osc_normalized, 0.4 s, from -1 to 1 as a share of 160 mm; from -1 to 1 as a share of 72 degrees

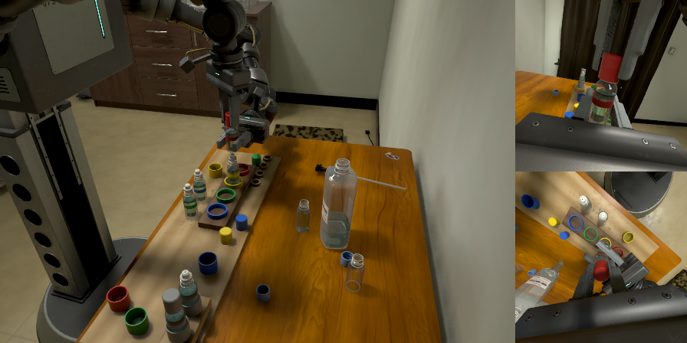R 490 -1 219, -1 0 -100, -79 61 0, 25. L 489 -19 161, -8 -100 5, -100 8 1, 29. Base. Camera 794 -728 590, -26 79 -55, 95 31 -2

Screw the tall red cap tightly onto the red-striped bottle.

[0.004, 0.005, -0.004, 0.001, 0.000, -0.002, 0.27, 0.000, 0.000, 0.000, 0.000, 0.000, 0.000, 0.65, 0.000, 0.000, 0.000]
